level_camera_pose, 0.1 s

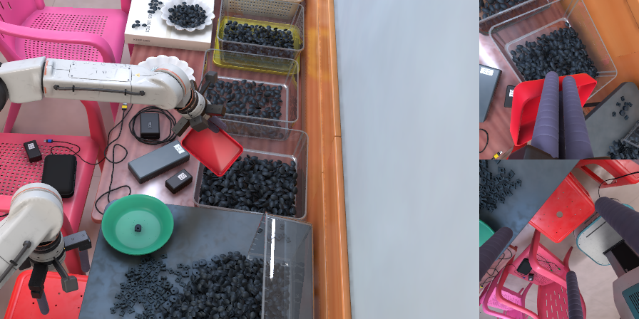R -244 1155 580, 0 100 0, -6 0 -100, 116. L 83 1186 1052, 54 79 27, 82 -42 -40, 9. Camera 1327, 9 78 62, 99 -12 0
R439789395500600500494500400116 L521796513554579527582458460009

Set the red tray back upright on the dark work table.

L519798507552583521585454473007
